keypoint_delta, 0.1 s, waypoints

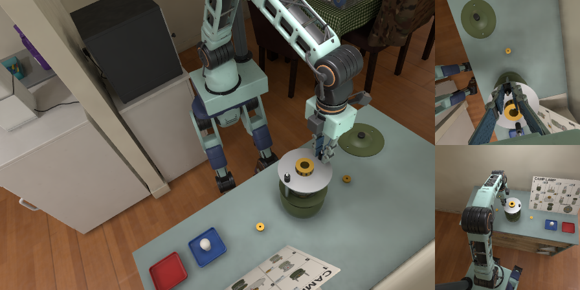R 164 633 432, 0 100 -1, 51 -1 -86, 19. Base. Camera 1706, -16 77 62, 98 20 0

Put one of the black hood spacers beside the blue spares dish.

R499499500505501496499501505 B500500500
